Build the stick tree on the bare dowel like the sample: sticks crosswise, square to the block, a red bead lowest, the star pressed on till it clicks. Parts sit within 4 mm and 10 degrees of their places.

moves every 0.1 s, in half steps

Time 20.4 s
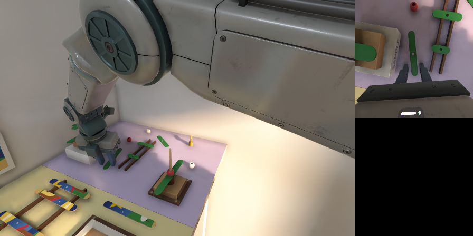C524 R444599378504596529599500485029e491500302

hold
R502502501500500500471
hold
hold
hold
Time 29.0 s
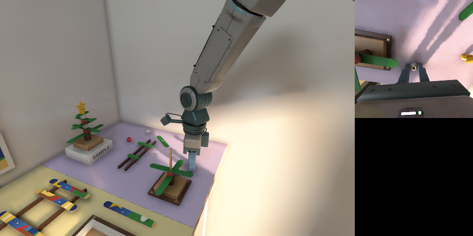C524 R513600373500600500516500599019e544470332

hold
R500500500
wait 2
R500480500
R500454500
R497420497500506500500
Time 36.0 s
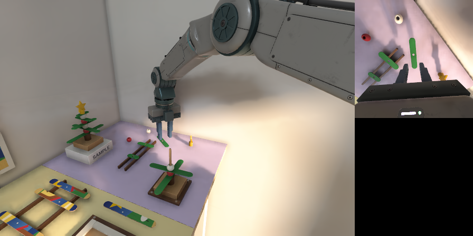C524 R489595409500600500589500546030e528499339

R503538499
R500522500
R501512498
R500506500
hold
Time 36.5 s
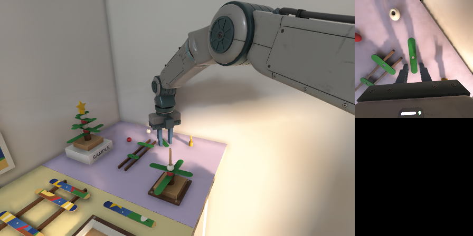C524 R489600409500600501589500546029e527502339

R500502500498500499471
hold
hold
hold
hold
hold
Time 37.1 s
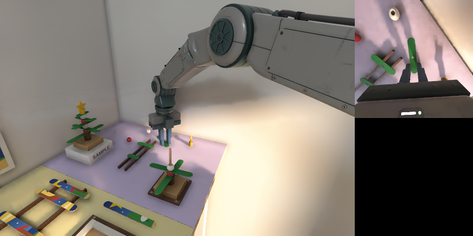C524 R489600409500600500589500546017e527503339

R499482491499502502500
R499460476499506502500
R500436448502520501500
R497428419501536498500
R497426399498550499500
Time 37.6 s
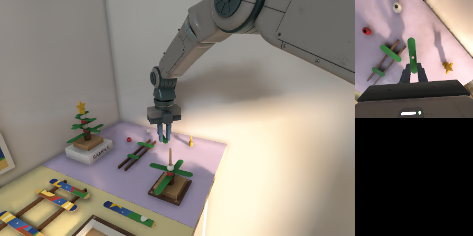C524 R489590399500600501594500534017e527486333

R497430393498560499500
R499432389498566499500
R497434388498566499500
R499438389498560499500
R498444395498554499500
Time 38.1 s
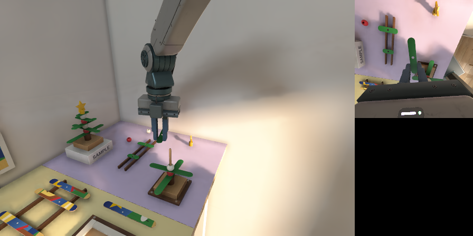C524 R488573371500600500598500480017e525460311

R497452410498542499500
R499462426498528499500
R500476448498516499500
R499486465
R500494485
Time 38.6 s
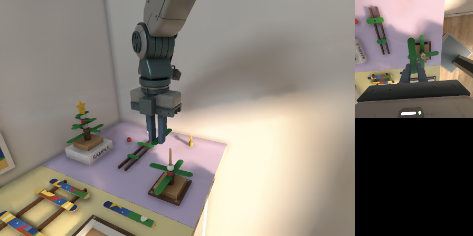C524 R488564354500600500591500458017e527449298

R500498496
hold
R500500500
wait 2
R514502482
R527504466
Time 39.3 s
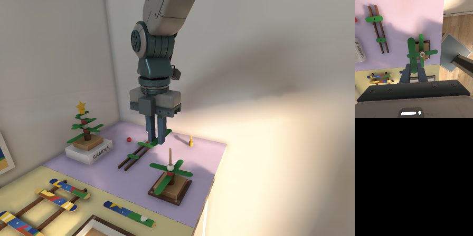C524 R488564353500600500591500458017e527448297

R531510461
R527514468
R515516480
R505514493
R500514500
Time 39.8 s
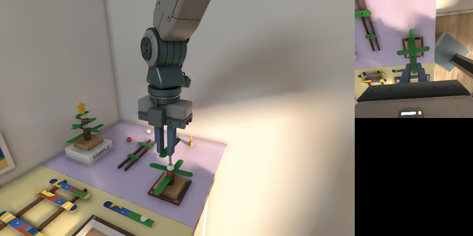C524 R494567345500600500591500458017e529446294

R499514502
R500508500
hold
hold
R500526500
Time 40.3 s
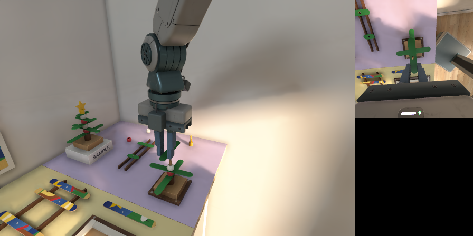C524 R494569345500600500591500458017e529447295

R500550500
R500558500
R500544500
R501524498
R500510500
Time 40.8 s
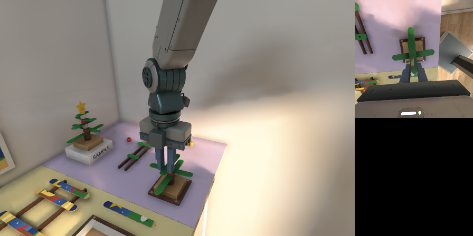C524 R494580345500600500591500458017e524452300

hold
hold
hold
R500500500500500500513
hold
hold
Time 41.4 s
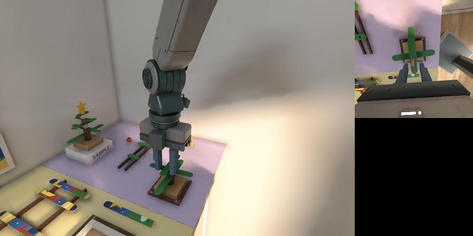C524 R493580345500600500591500458030e524452300

hold
R500486500
R500460500
R500428500
R503400499
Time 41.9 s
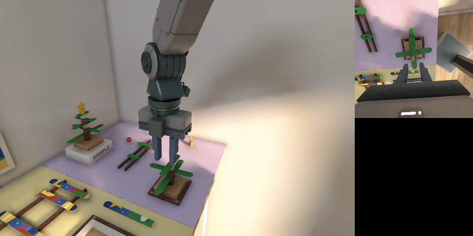C524 R493573345500600500591500458030e527448296

R490408518502496501500
R471446553505490498500
R452494584508478497500
R441524599510464496500
R440538601517454496500
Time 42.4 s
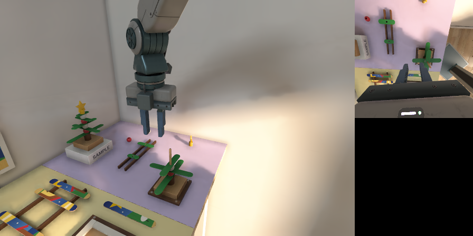C524 R485562360501600505596500472030e526450299

R441544603520448498500
R439548605522442499503
R439548605523440501500
R438550602524440504500
R436550601523442507500
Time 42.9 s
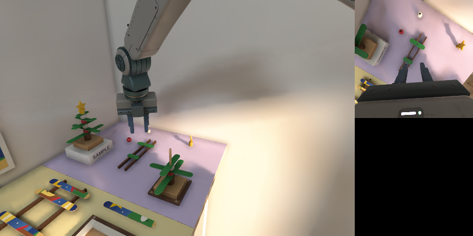C524 R469575388494597524597500526033e517468314

R438552597520446508500
R442550593516452509500
R449546581514462508500
R459540567510474506500
R468534550507484505500
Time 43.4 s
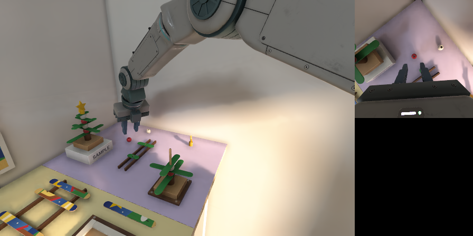C524 R456587409480593530582500557033e518491329

R478526532
R490516518
hold
hold
hold
hold
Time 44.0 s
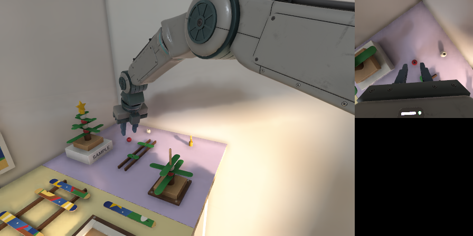C524 R454589412478593530581500558033e517499331

hold
R497524507
R494544515
R493552517
R493534512
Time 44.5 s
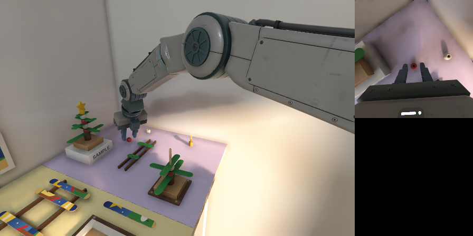C524 R453597415478593530581500558033e516507333

R496518505
hold
hold
R502500501500500500467
hold
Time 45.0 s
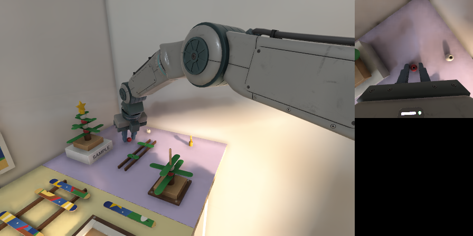C524 R452599415478593530581500558019e516510333

R500500500
hold
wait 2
R509482489
R520462474500498500500
R538442446500494500500
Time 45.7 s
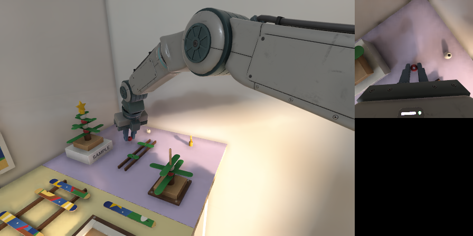C524 R454595413478593531581500558018e517503332

R552440422500490500500
R563438407500486500500
R567442402501484498500
R570444399499482497500
R569446397498480499500
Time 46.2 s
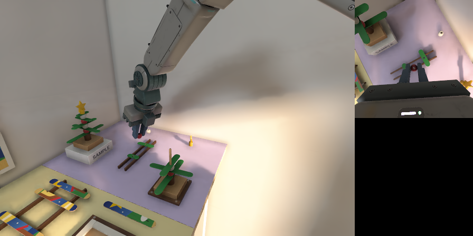C524 R469580390474592529573499568018e528469323

R571446398498480499500
R571448398498482499500
R568450399498482499500
R567454402498484499500
R560462414498488499500
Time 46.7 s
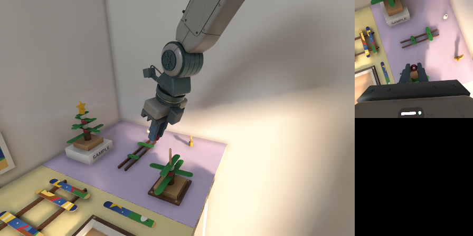C524 R487567364470592524562500579018e546447309

R549470429500492500500
R533480451
R522488468498498499500
R511494483
hold
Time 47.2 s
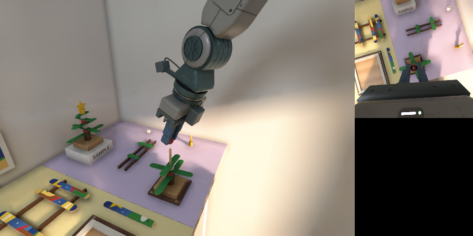C524 R495562352469593522559500581018e554440301

hold
hold
hold
R502510501
R502518501
R500522500
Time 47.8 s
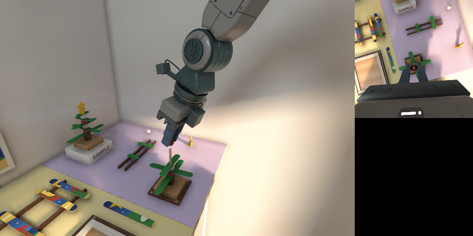C524 R495563352470593522559500581018e553440302

R500516500
R500514500
R500514500
hold
hold
